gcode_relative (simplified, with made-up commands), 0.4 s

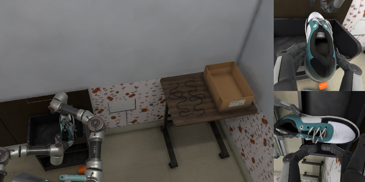R 696 -238 545, -6 0 -100, 100 -2 -6, 9, tips 0 -14 129, 23 103 129, 0 12 131, -23 102 129. L 603 -184 470, 84 -34 -43, -38 -93 0, 74, tips 0 48 145, 23 -41 147, 0 -43 147, -23 -48 147. Base. Camera -541 -318 2212, 60 -22 -77, -36 -93 -2

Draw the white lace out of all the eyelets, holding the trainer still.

T1 G91 G1 X-12.8 Y18.4 Z-4.4 A-0.1 B-2.3 C-9.0 S8.1
T2 G91 G1 X0.0 Y0.0 Z0.0 A0.0 B0.0 C0.0 S59.3
